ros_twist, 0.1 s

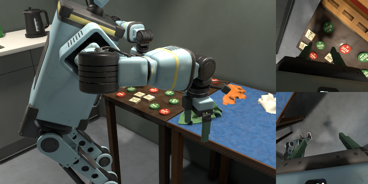R 336 -507 957, 0 0 -100, 0 -100 0, 110. L 356 277 888, -16 25 -96, 77 -57 -27, 62. Base. Camera -29 -1198 1442, 23 88 -42, 96 -27 -4

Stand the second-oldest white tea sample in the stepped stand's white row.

right_twist: {linear: {x: 0.000, y: 0.000, z: 0.000}, angular: {x: 0.00, y: 0.00, z: 0.00}}
right_gripper: {position: 0.110}
left_twist: {linear: {x: -0.036, y: 0.028, z: -0.024}, angular: {x: -0.07, y: 0.41, z: -1.12}}
left_gripper: {position: 0.062}
cmd_vel: {linear: {x: 0.000, y: 0.000}, angular: {z: 0.00}}
